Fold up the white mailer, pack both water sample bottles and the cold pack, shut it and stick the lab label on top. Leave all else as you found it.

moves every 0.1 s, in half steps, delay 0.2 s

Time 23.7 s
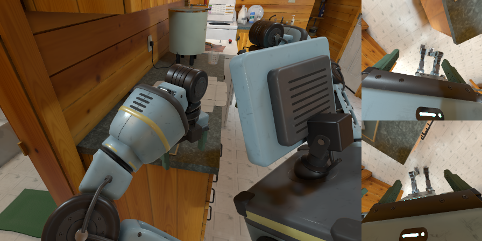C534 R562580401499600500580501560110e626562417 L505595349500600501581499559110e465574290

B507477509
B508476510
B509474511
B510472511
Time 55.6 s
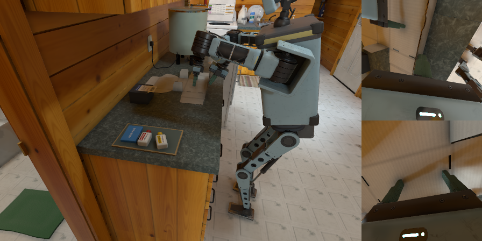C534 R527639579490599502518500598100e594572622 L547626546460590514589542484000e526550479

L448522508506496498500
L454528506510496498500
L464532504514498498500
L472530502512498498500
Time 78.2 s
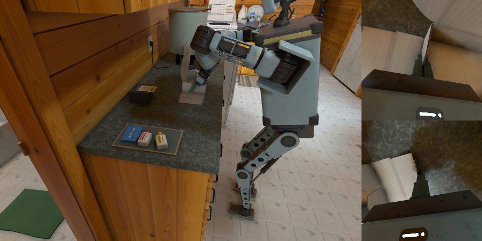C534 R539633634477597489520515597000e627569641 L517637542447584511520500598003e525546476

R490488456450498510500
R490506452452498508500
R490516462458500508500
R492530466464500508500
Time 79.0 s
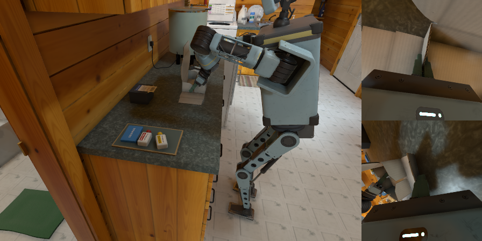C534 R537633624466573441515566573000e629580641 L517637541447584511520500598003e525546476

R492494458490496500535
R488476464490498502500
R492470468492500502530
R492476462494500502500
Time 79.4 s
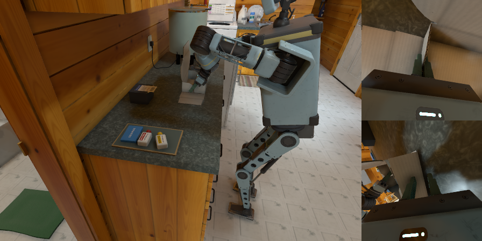C534 R536632617467569436514571569036e628580640 L517637541447584511519500598003e525546476

R490480454494500502525
R490484452
R490486452498500500484
R488478448
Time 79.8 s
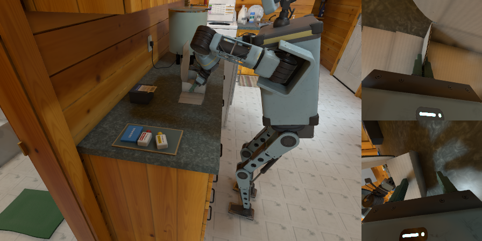C534 R534626609465565433513574565076e629580640 L517637542447584511520500598003e525546476

R488472444502500500490e488482500
R488480452510500498500
R492496466514500498500
R496504484510500498500
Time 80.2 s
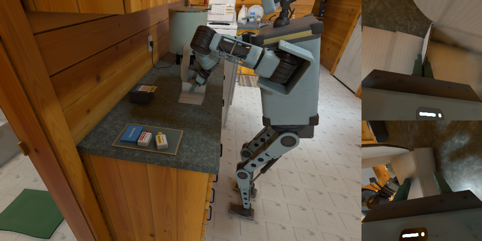C534 R532621598465566433514574566061e627578640 L517637542447584511520500598003e525546476

R498504496
hold
hold
R498514494516500496500
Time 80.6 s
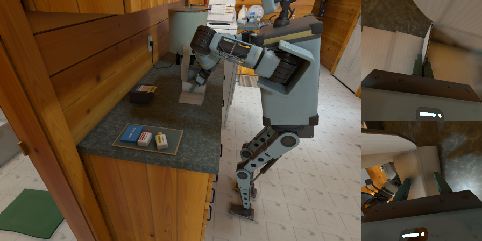C534 R531621595466570438514570570061e625576640 L517637542447584511520500598003e525546476

R498526488530500492492
R498528488536500492500
R498528496538500492490
R498526502538500492500
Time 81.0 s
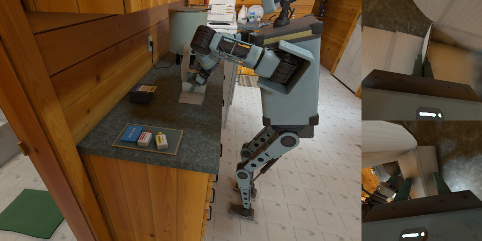C534 R531624593468579448517559579053e623574639 L517637542447584511520500598003e526546476

R498526500538500492490e464472488
R498524504538500492494e462472484
R496528500536500492497e458480480
R496530504538500492495
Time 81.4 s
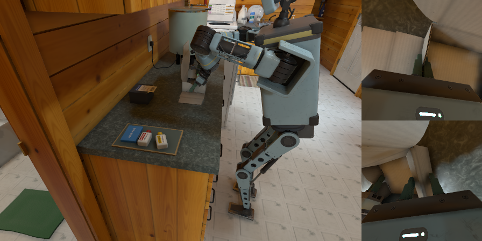C534 R531629593473592472519533592039e617568637 L517637542447584511520500598003e525546476

R498530504538500492493
R500528504530500494500
R500522506518500500490
R502516508512500518493
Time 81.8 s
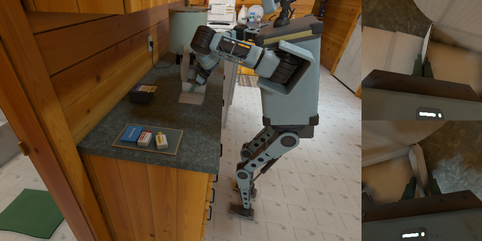C534 R531634594478598499521506598030e608565633 L517637542447584511520500598003e526546476

R500506506510500538490
R502500508510500546500
R502496506508500544488
R502496502504500528500
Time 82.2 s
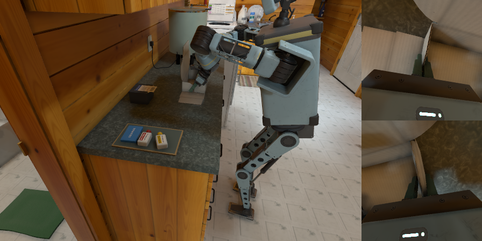C534 R531635595462592509521499598017e610565634 L517637542447584511520500598003e526546476

R500498500500500512495
hold
hold
R498508498e500500500
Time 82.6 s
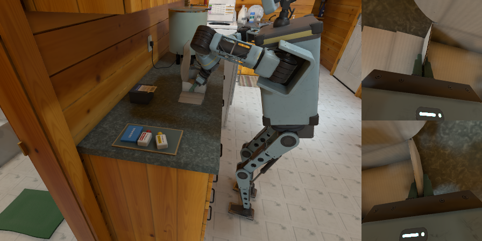C534 R531635596448585511521500598009e616568637 L517637542447584512521499598003e526546476

R498514498500498504500 L500506500498498500522
R498522498
R500528498
R500530498 L498506502
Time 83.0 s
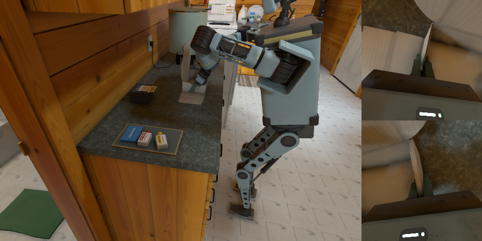C534 R531635596448585511521500598009e616567637 L517637542447584511521500598014e525546476

hold
hold
hold
hold
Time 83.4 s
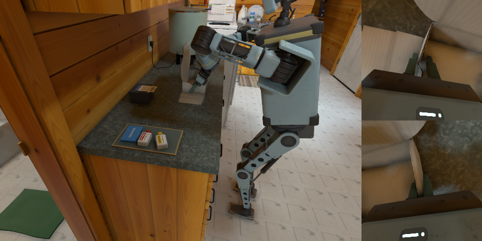C534 R531635596448584511521500598009e616567637 L517637542447584511520500598025e526546477

R500532498
R500536498
R500540498
R500542498
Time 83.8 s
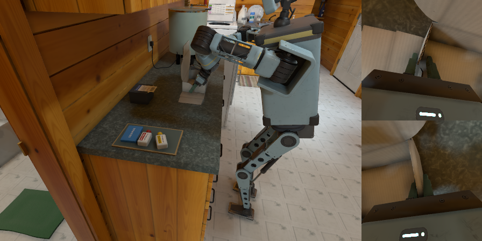C534 R531635596447584512521500598009e616567637 L517637542447584511520500598025e526546476

hold
hold
R500540498498498500504
hold
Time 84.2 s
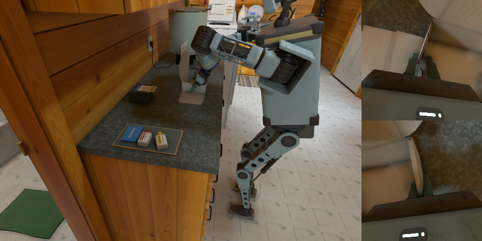C534 R531635596447584512521500598009e616568637 L517637542447584511520500598025e526546477

hold
hold
R498530502
R498520502
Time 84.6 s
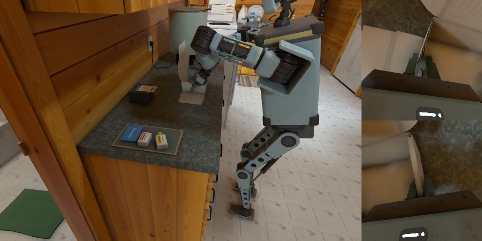C534 R531636596449585510520501598013e616568637 L517637542447584511520500598025e526546476

R498510502
R496508502 L498504500
R496508502504502508495
hold
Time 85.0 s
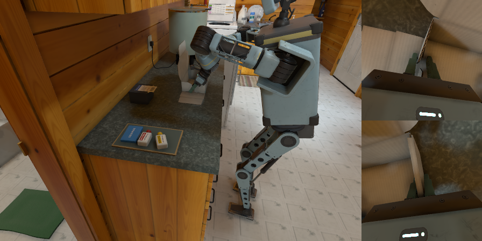C534 R531636596449586510520501598013e616568637 L517637542447584511520500598025e526546476

hold
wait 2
R500512500500500504497
hold
hold
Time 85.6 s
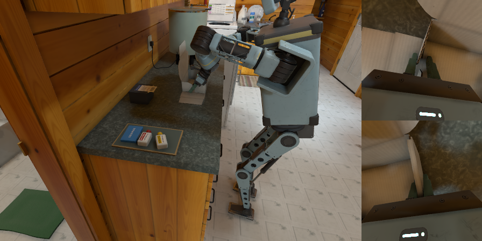C534 R531636596448585511520500598009e616568637 L517637542447584511520500598025e526546477

L500500500
L504488498500500498500
L524450492498500486500
L544414484494500472496
L546408466492500464500
L532424446490500460487e492460422
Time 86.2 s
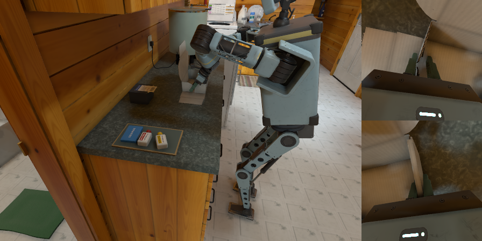C534 R531636596448585511520500598009e616568637 L519633541450586510520500598025e525543474

L498460418490502460500e482486396
L470496396492502460489e476518378
L458520386492500460500e480534378
L458526390492500464500
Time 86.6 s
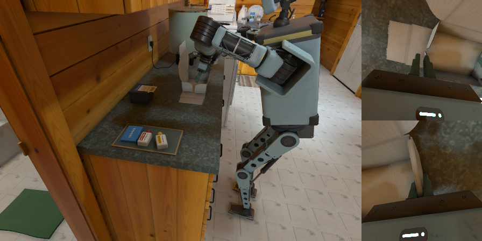C534 R531636596448585511520500598009e616568637 L525617530475597505521500598011e524535457

L462544406494500476500
L468560422
L476556444498500498500
L484540464
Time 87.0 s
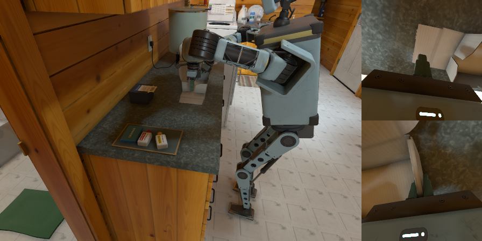C534 R531636596448585511520500598009e616568637 L516623507499600501521499598000e521544434

L492522482
hold
hold
hold
